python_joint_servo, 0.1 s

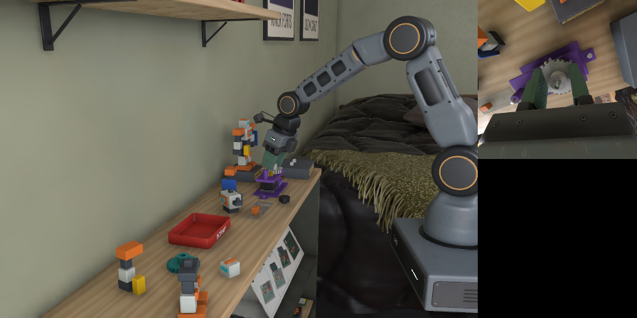R joints 30 19 106 1 34 -1, 495 -247 81, 31 -17 -93, -49 -87 0, 35. Torso joints 428. Camera 460 1000 414, 10 -96 -25, -99 -10 -2
arm.servo_j([0.518, 0.337, 1.852, 0.011, 0.587, -0.013])
arm.gripper.move(0.035)
torso.move(0.428)

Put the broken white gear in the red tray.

arm.servo_j([0.517, 0.338, 1.851, 0.005, 0.588, 0.001])
arm.gripper.move(0.000)
